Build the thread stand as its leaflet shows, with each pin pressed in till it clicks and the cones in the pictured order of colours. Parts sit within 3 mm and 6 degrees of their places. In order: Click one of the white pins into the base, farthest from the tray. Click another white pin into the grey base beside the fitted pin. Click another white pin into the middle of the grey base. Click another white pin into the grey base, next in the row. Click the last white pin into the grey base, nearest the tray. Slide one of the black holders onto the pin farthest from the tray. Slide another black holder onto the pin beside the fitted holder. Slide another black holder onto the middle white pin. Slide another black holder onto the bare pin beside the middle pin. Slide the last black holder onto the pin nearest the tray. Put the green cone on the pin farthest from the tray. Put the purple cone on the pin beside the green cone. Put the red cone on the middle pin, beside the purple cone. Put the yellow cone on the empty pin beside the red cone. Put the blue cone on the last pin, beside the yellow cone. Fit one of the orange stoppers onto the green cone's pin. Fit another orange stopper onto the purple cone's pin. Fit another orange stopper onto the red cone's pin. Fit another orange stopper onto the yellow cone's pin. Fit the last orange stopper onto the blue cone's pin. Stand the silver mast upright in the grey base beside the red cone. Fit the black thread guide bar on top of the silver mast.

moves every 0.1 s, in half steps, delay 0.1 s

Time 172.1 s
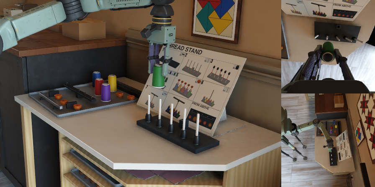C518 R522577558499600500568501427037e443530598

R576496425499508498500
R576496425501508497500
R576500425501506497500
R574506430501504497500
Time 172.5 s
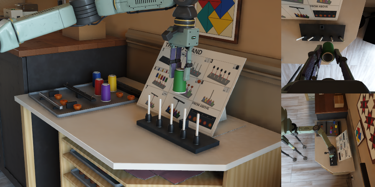C518 R539577541499600500564501423037e458532576

R561520444501504497500
R543538459
R523546479
R510542493
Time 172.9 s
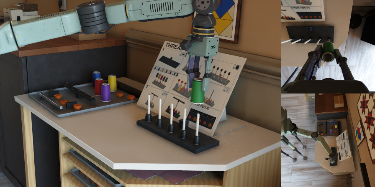C518 R549583532499600500562501422037e464536559

R503528501
hold
hold
hold
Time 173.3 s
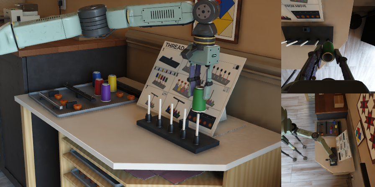C518 R549587532500600500562500422037e464538560

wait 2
R500520500
R499540498
R499558498
R500562500
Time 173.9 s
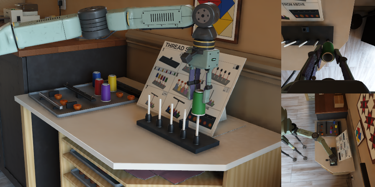C518 R549593532500600500562501422037e465542562

R498562501
R500556500
R500548500
R500538500
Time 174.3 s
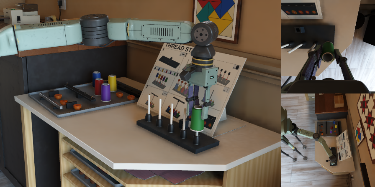C518 R549606532500600500562500422037e465548564

R500536500
R500534500
R500530500
R500522500
